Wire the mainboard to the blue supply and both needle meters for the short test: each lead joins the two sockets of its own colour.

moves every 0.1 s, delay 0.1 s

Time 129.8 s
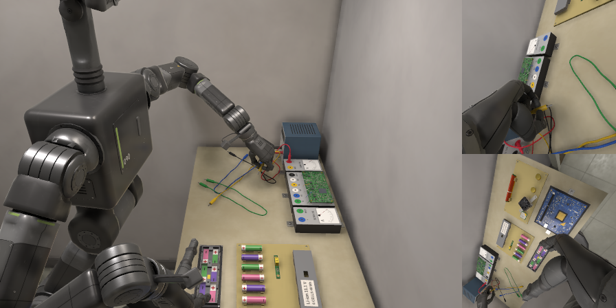C531 R484645372534529589517592464096t515488623i521606624m504606625r487607622l472604602e397651332 L532686529513593535417491555000t517466606i519445608m506456563r490457557l478458551e455614581

L548498531524501481500i502509494
L546501529524501481500t501491495
L540504525523500482500
L534506521523500482500
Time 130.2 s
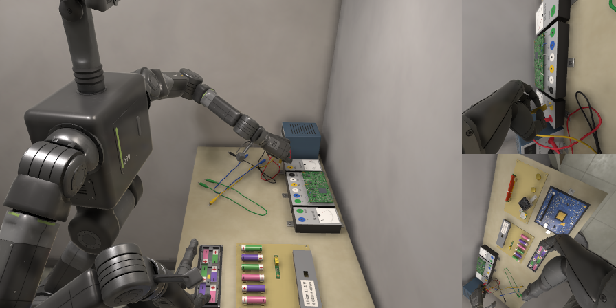C531 R484645372534529589517592464096t515488623i521606624m504606625r487607622l472604602e397651332 L551685542535571561416495553001t518465606i519445608m506455563r490457556l478458551e459624577

L524508514521500484500
L515509509518500487500
L507508504512500491500
L502505501507500495500t500493497i500507496
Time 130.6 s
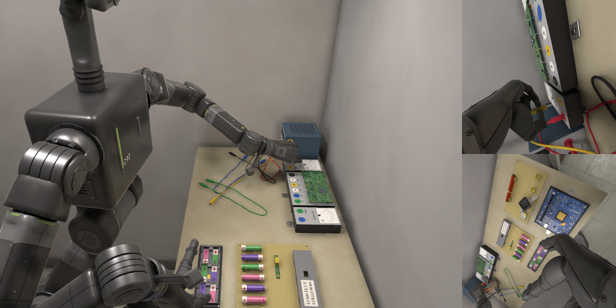C531 R484645372534529589517592464096t515488623i521606624m504606625r487607622l472604602e397651332 L560686548545547576415499552001t518465606i519445608m506455563r490457556l478458551e461635571

Lt500496498i500504498
hold
Lm500500501
hold
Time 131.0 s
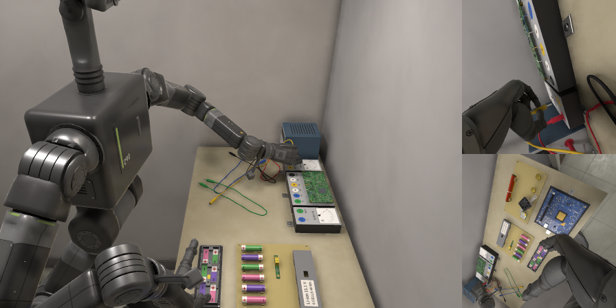C531 R484645372534529590517592464096t515488623i521606624m504606625r487607622l472604602e397651332 L561687548547540578414499552001t518465607i519445608m506455563r490457556l478458551e461638570

hold
L501500500
hold
hold
